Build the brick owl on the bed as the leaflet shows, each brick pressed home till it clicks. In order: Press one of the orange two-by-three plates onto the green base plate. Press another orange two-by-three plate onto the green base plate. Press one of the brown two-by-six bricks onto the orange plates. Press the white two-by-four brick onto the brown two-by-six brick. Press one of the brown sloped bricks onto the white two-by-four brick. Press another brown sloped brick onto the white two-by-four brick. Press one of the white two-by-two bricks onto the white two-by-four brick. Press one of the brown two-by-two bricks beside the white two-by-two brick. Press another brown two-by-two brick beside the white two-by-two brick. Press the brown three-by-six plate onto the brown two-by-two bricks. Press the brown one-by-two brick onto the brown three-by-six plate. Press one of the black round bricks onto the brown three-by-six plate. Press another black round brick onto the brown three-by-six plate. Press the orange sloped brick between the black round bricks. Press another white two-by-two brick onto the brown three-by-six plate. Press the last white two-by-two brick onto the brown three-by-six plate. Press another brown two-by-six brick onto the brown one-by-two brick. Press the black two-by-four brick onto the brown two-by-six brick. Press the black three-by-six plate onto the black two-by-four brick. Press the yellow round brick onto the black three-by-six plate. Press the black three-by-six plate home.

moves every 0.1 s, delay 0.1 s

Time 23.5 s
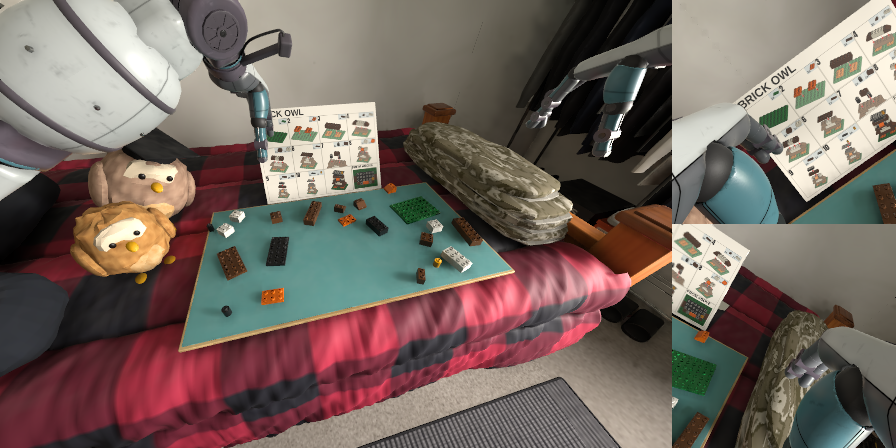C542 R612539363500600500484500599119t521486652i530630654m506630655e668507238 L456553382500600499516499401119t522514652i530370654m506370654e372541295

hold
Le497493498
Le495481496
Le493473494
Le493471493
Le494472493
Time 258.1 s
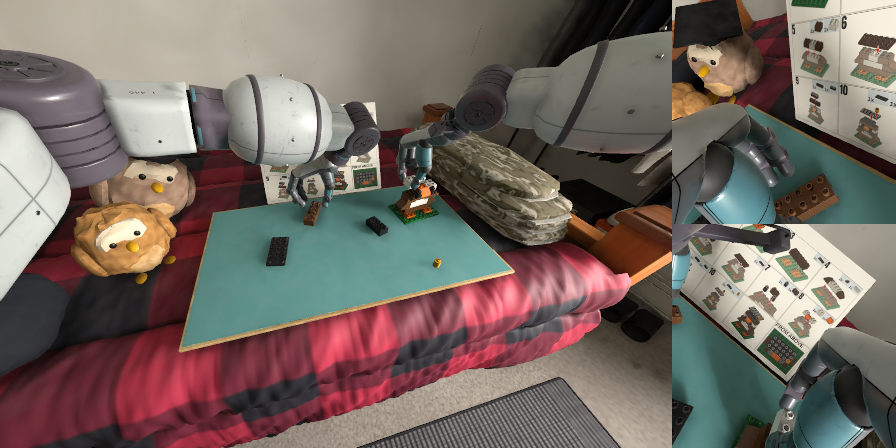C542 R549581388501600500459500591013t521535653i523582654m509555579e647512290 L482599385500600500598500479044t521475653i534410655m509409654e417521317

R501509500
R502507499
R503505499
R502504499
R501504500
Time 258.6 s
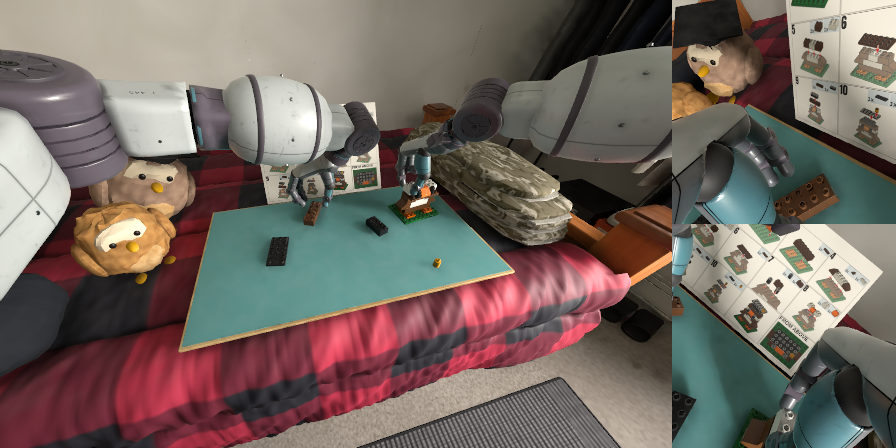C542 R550586388501600500459500591013t521535653i523582654m509555579e647513290 L482599385500600500598500479044t521475653i534410655m509409654e417521317

R500503500
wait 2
Rt500507498i501492498m500501499
R500500500t500503500i500497500m500501500
Rt500499500i500501500m500499500
R501499500m500499501
Rt500499500i500501500
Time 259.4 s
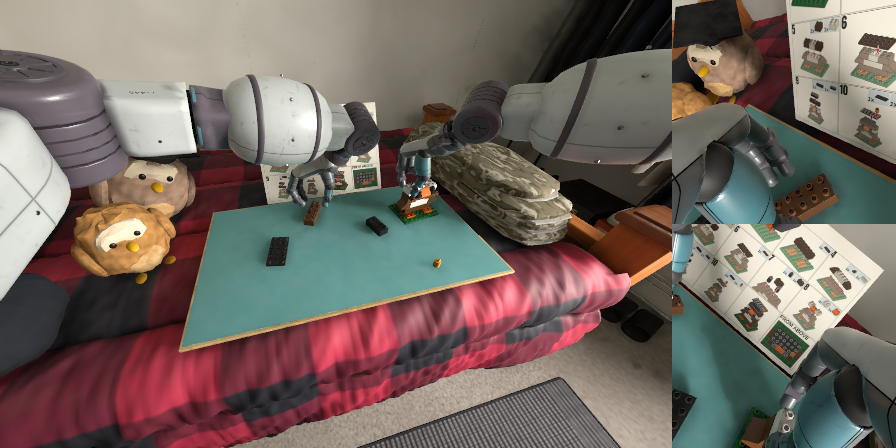C542 R550586388501600500459500591015t521534653i523583655m509556579e647513290 L482599385500600500598500479044t521475653i534410655m509409654e417521317

R500497500t500499500i500501500
R500492500t500497500i500503500e501501499
R501486498t500494500i499505500m500500504
R508486492t500495500m500500507
R513488486m500499509
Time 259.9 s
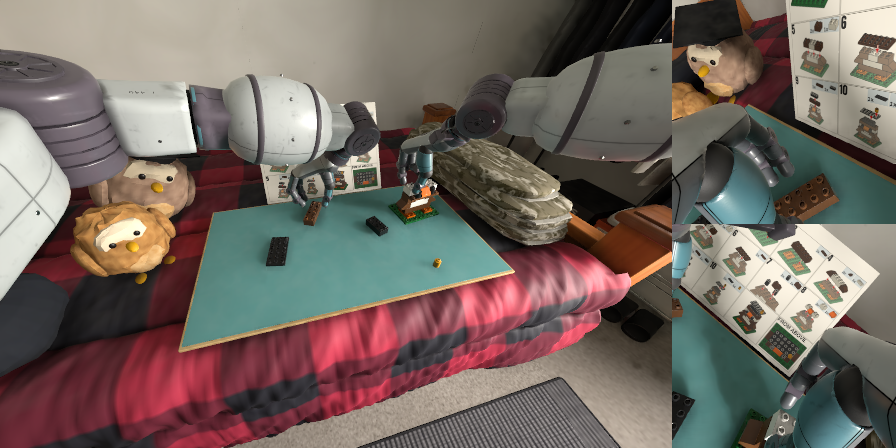C542 R550583387501600500459500591020t521530653i523586655m509555580e648513289 L482599385500600500598500479044t521475653i534410655m509409654e417521317

R513497485500500501500m500500507
R510504489m500500503
R505507495m500500503
R502507499m500500503
R500507500
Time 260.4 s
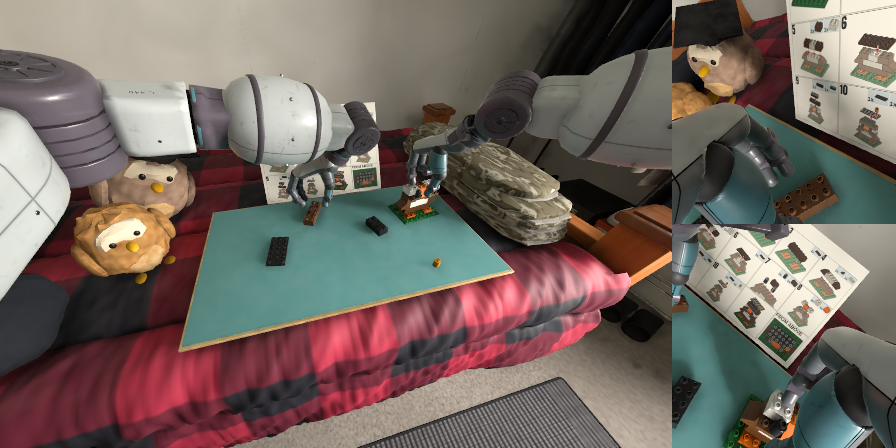C542 R555582381500600501459499591024t521527653i522589655m509554590e653515282 L482599385500600500598500479044t521475653i534410655m509409654e417521317

R500506500
R500509500m500500501
R501511500
R501512500
R501514500
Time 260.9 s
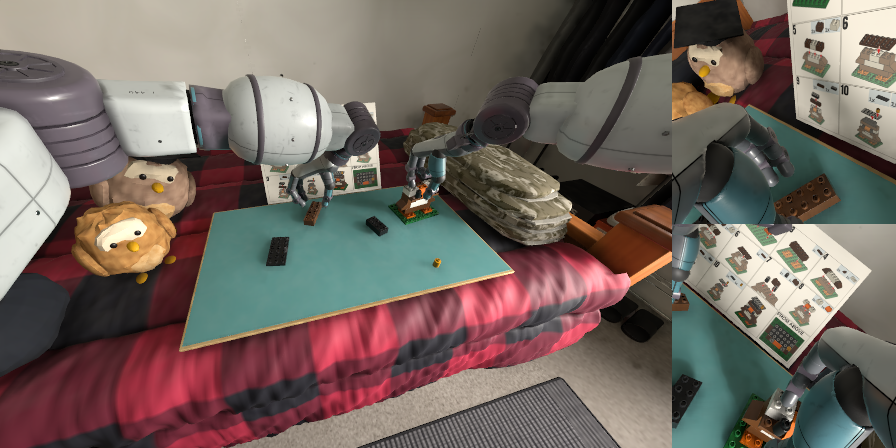C542 R555583382500600502459498591023t521527653i522588654m509554592e654516282 L482599385500600501598500479044t521475653i534410655m509409654e417521318

hold
Ri500502501
hold
hold
Ri499503501
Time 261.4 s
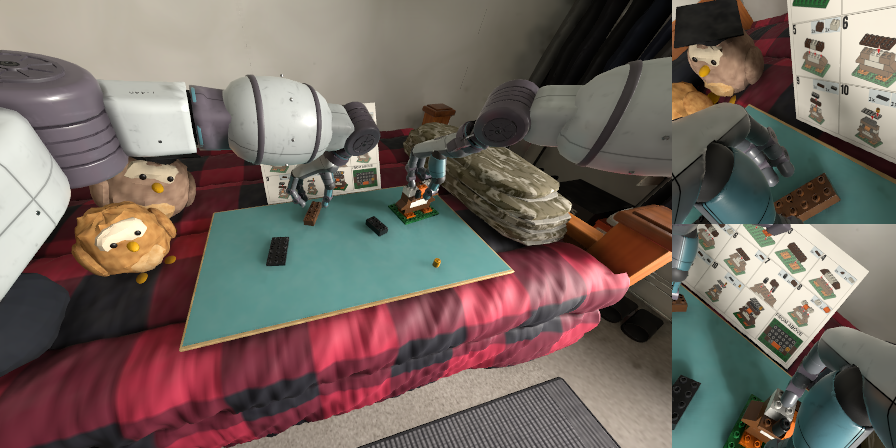C542 R555584382499600503459496591023t521527653i522587654m509554593e654516282 L482599386500600501598500479044t521475653i534410655m509409654e417521318

R501514499
R501515500
R501516500i499504501
hold
Ri499504502
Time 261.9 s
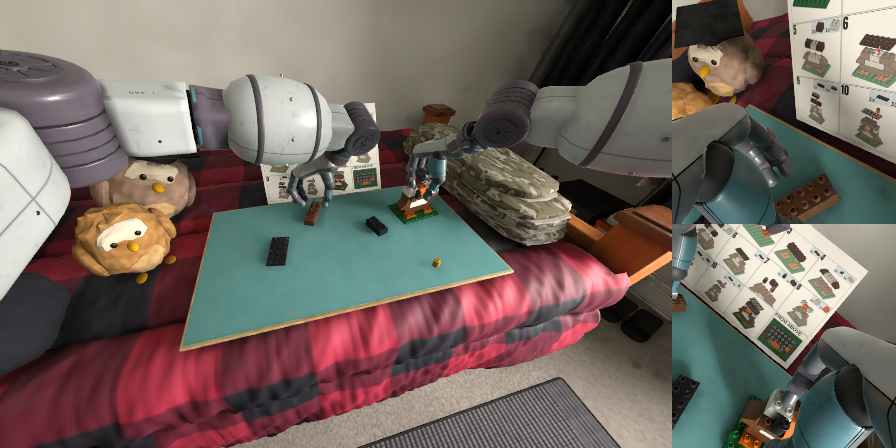C542 R555584382499600504459496591023t521527653i522588654m509554593e654517282 L482598386500600501598500479044t521475653i534410655m509409654e417521318

R500516500
Ri499505502
R501516500
R501512500i499506501 L498504503
R500507500 L496508504499500500500
R500502501i499506500 L496514504
